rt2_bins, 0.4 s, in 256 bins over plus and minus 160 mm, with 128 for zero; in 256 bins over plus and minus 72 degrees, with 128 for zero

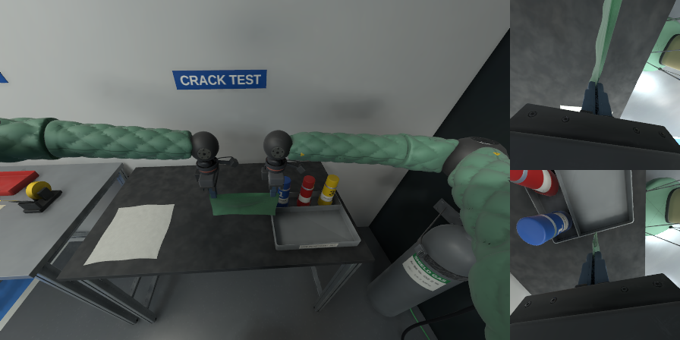R 610 -100 196, 0 1 -100, -100 4 0, 2. L 616 120 196, 0 0 -100, -100 4 0, 2. Base. Camera 150 -6 695, 77 -5 -64, -6 -100 0

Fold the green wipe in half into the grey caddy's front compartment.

0 133 51 128 127 128 129 248 130 51 128 129 127 129 248 128 128 128
